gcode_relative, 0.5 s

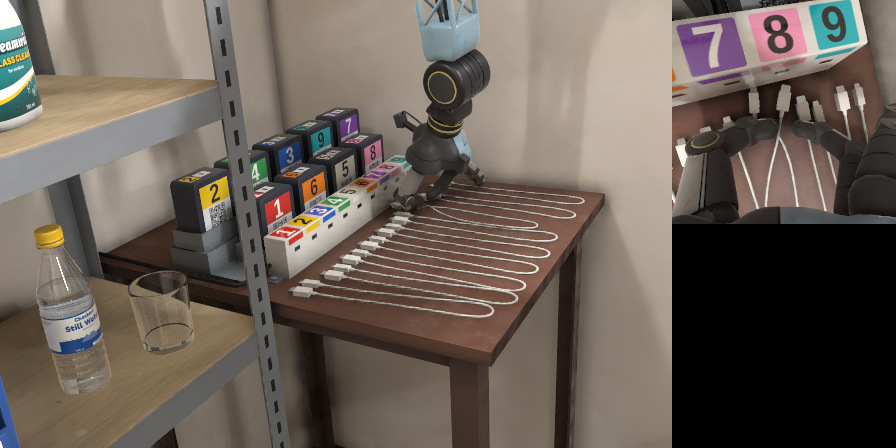R 620 -364 8, 34 -28 -90, -41 -90 13, 16, tips 0 -19 156, 30 125 157, 0 20 160, -30 125 157. Base. Camera 191 823 484, 43 -82 -37, -90 -43 -9

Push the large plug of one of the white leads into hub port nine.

G91 G1 X0.0 Y0.0 Z0.0 A0.0 B0.0 C0.0 S27.8
M100 (thumb) 0.0 -5.5 2.6
